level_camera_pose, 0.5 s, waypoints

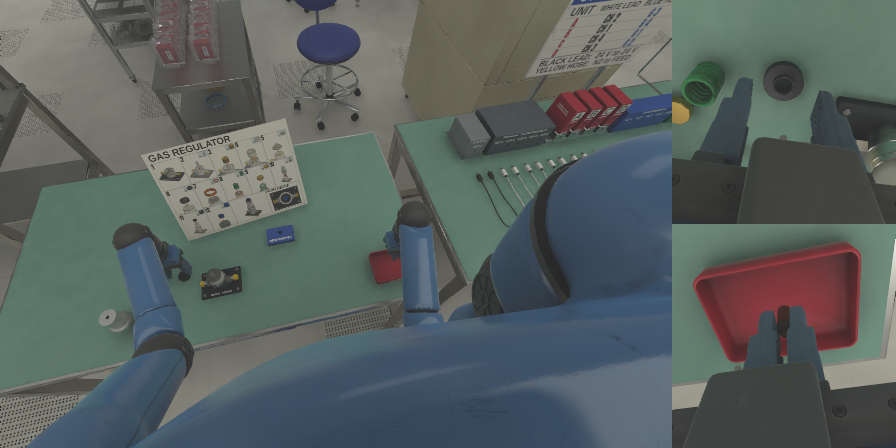R 184 811 348, 0 100 0, 98 0 22, 11. L -476 837 303, 1 100 0, 98 -1 22, 48. Base. Camera 882, 0 87 49, 100 0 0
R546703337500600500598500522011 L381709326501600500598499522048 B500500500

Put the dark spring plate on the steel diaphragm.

R546703337499600500598501522000 L381717326500600500598500522048
